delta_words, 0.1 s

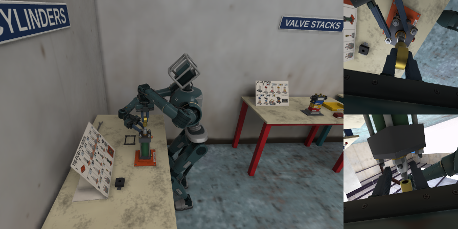R -167 727 1097, 75 17 -64, 65 -1 76, 38. L -141 639 1075, 1 100 0, 96 -1 29, 18. Base. Camera 967, 2 48 88, 100 -5 0

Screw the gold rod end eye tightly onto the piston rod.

R right 4 near 2 tipaway 0 L left 1 down 2 away 3 tipaway 0 close 6 B500500500
